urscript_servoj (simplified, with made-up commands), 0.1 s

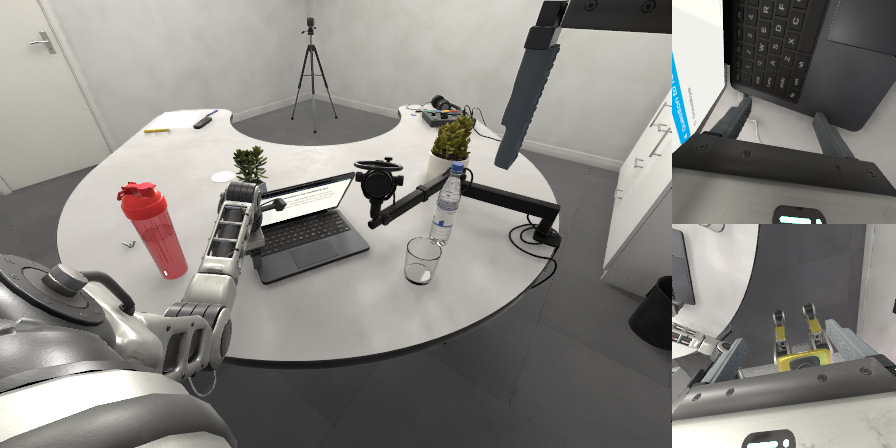R joints 132 9 -91 85 -49 98 -101, 340 27 483, 0 0 -100, 0 -100 0, 110. L joints 22 24 33 71 -1 -85 -64, 417 592 41, 14 29 -95, -40 -86 -32, 85. Torso joints 434. Camera 106 54 571, 61 51 -61, 64 -77 0
right: servoj([2.3048, 0.1493, -1.5915, 1.4797, -0.8516, 1.7147, -1.7644])
right: rq_move(0)
left: servoj([0.3830, 0.4203, 0.5790, 1.2333, -0.0228, -1.4871, -1.1159])
left: rq_move(57)
set_torso([0.434])

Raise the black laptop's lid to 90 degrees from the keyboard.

right: servoj([2.3059, 0.1507, -1.5907, 1.4805, -0.8507, 1.7157, -1.7645])
left: servoj([0.3817, 0.4150, 0.5815, 1.2525, -0.0210, -1.5129, -1.1141])
left: rq_move(75)
